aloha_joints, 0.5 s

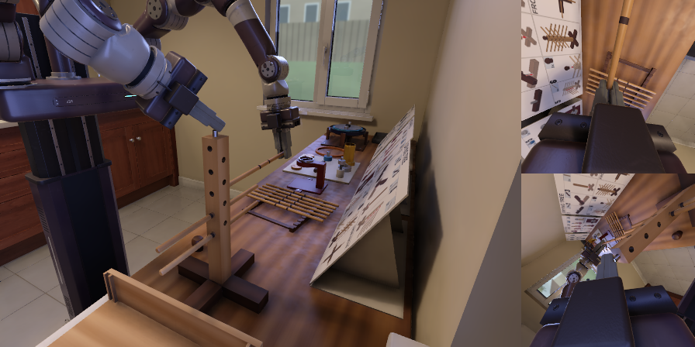R joints 7 52 7 74 -116 -64 159, 595 -76 370, 16 79 -59, -37 -51 -78, 0. L joints 4 57 4 83 1 26 -93, 582 225 232, 19 1 -98, -98 -4 -19, 9. Torso joints 890. Base. Camera 921 -453 469, -49 79 -37, 85 53 2
[0.073, 0.991, 0.062, 1.445, 0.018, 0.447, -1.618, 0.09, 0.129, 0.909, 0.129, 1.283, -2.023, -1.111, 2.782, 0.00, 0.890, 0.000, 0.000, 0.000]

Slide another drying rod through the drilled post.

[0.053, 0.990, 0.062, 1.443, 0.012, 0.452, -1.594, 0.00, 0.125, 0.916, 0.131, 1.281, -2.031, -1.104, 2.788, 0.00, 0.889, 0.000, 0.000, 0.000]
